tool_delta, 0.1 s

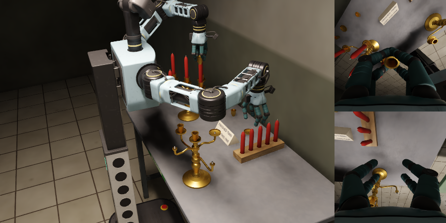R 314 768 1242, 0 100 0, 43 0 -90, 50, tips 19 -33 131, 19 33 131, -19 33 131, -19 -33 131. L 118 619 1589, 0 100 0, -36 0 -93, 0, tips 20 2 130, 19 -4 130, -19 -5 130, -19 10 130. Base. Camera 1828, -3 50 87, 100 7 0

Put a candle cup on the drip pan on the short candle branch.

R500501501500500500501t500500500i500501500m500500500r500500500 L501501500t499494497i500511495m500511495r500487495 B497446499
